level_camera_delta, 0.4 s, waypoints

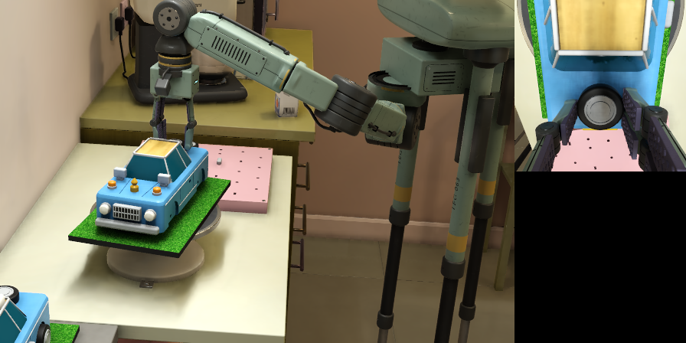R -137 596 1594, 0 100 0, -97 0 24, 45. Base. Camera 1662, 2 38 92, 100 -5 0

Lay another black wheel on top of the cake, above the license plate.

R500507500500499500491 B500500499
